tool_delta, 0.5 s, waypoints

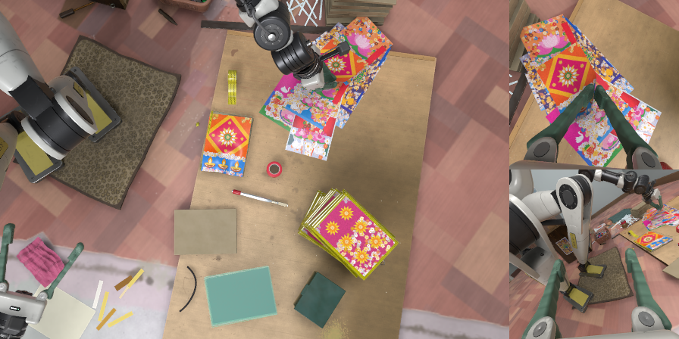R -442 833 -34, 26 14 95, 88 36 -30, 124. L 205 1048 386, 50 87 5, 11 0 -99, 1. Camera 1138, 0 99 13, 100 0 0

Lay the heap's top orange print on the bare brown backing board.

R500500500 L543506397498500504501
